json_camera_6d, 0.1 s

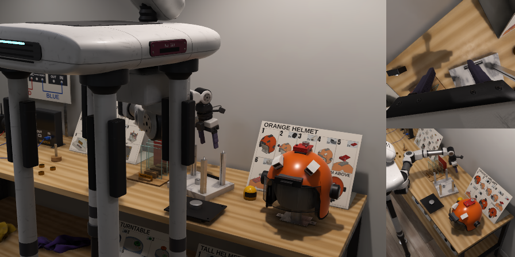R 71 65 2059, 15 91 39, 63 22 -74, 78. Base. Camera 752, 2 -97 -26
{"arm": {"position": [0.071, 0.065, 2.059], "rotation": [0.761, -0.353, 0.545, 0.633, 0.216, -0.744], "gripper": 0.078}, "base": [0.000, 0.000, 0.000]}

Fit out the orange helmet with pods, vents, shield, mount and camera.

{"arm": {"position": [0.071, 0.065, 2.059], "rotation": [0.760, -0.353, 0.545, 0.633, 0.215, -0.744], "gripper": 0.078}, "base": [0.000, 0.003, 0.000]}
